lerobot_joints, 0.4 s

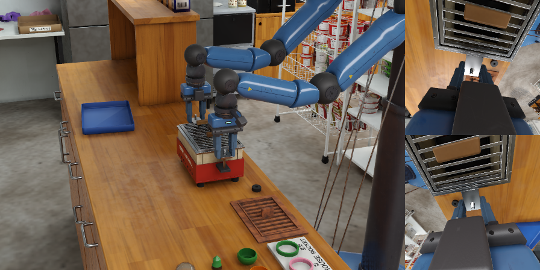R joints -12 46 57 0 -103 -78, 673 -86 132, 0 -1 -100, 100 0 0, 36. L joints -1 43 63 0 -106 -89, 672 209 132, 0 0 -100, -100 0 0, 36. Torso joints 831. Base. Camera 1182 1600 839, -28 -87 -40, -95 30 0
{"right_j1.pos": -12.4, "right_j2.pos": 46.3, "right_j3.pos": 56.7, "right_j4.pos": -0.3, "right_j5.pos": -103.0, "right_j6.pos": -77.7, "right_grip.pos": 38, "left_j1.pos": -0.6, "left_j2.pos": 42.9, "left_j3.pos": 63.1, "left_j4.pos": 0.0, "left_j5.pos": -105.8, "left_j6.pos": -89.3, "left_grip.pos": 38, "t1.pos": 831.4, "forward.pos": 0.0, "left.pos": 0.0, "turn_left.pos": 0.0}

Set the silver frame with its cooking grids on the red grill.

{"right_j1.pos": -12.4, "right_j2.pos": 46.2, "right_j3.pos": 56.8, "right_j4.pos": -0.3, "right_j5.pos": -103.1, "right_j6.pos": -77.7, "right_grip.pos": 49, "left_j1.pos": -0.7, "left_j2.pos": 42.9, "left_j3.pos": 63.2, "left_j4.pos": 0.0, "left_j5.pos": -105.9, "left_j6.pos": -89.3, "left_grip.pos": 49, "t1.pos": 831.5, "forward.pos": -0.1, "left.pos": 0.0, "turn_left.pos": 0.0}
